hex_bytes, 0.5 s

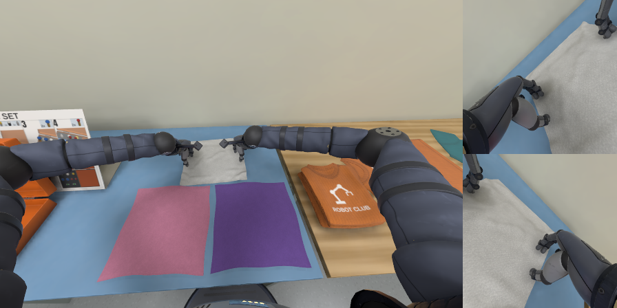R 35 516 498, -1 100 2, -25 -3 97, 43, tips 15 18 124, 24 76 125, 6 76 125, -9 40 66, -21 39 59. L -194 516 470, 0 100 2, -3 2 -100, 43, tips 15 -18 124, 23 -75 125, 6 -76 125, -10 -40 66, -22 -39 60. Base. Head -3 46. Camera 532, 0 72 70, 100 0 0

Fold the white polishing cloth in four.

8008008008008008009B67F78108077FF7D87FD8007E07FB7F87FC8088007FB80A800800800800800800D3D80773F7E680086F7FD8008697F47FE8017C18187FF7BD800800800800800
